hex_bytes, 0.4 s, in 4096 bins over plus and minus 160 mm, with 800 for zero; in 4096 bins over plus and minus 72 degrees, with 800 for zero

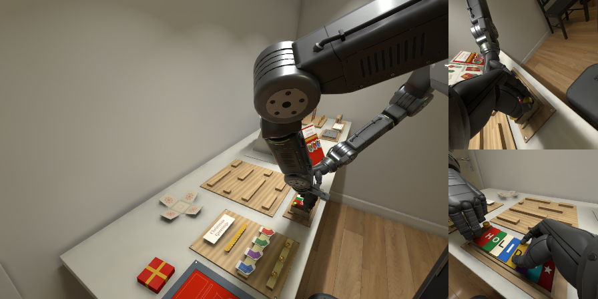R 323 461 644, -28 77 -58, -91 -2 41, 15, tips 14 20 105, 13 59 105, 5 36 62, -8 34 55, -17 33 50. L 281 448 538, 3 100 3, -70 4 -71, 8, tips 14 -27 104, 20 -47 105, 6 -47 105, -8 -34 49, -18 -34 44. Base. Camera 1296, 1 42 91, 100 -2 0

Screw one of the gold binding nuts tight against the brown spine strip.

7FA8007FD800800800C5A8008008008008008008008008008008008008008008007FD80A809807818B17FFF7FE8318198067EB8067FD7ED807800800800800800800800800800
